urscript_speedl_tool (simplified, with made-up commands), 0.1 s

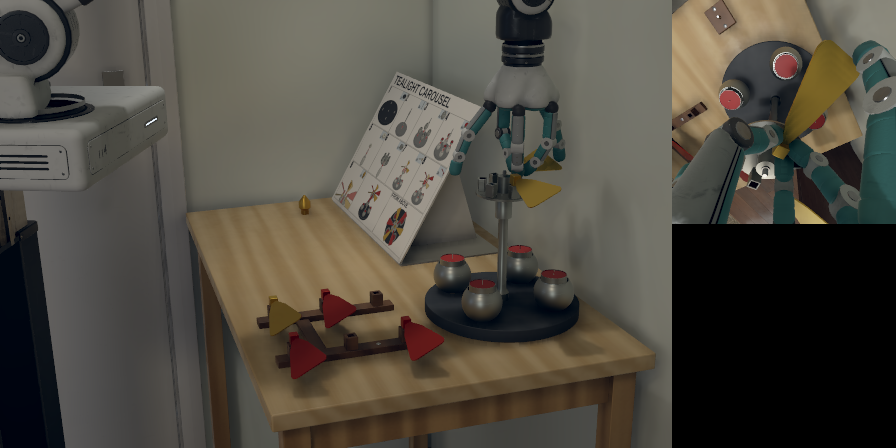R 259 356 1340, 0 100 0, 37 0 -93, 11, tips 0 -13 146, 89 -29 145, 7 9 146, -9 13 146, -89 -29 145. Base. Camera 1357, -1 31 95, 100 3 0

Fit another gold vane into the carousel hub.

speedl(in_tool([0.000, 0.000, 0.000, 0.00, 0.00, 0.09]), a=5)
rq_move(255)
set_thumb([0.000, -0.040, 0.030])
set_index([0.000, 0.000, 0.000])
set_middle([0.020, 0.020, 0.020])
set_ring([-0.020, 0.020, 0.020])
set_little([0.000, 0.000, 0.000])
set_base([0.000, 0.000, 0.00])
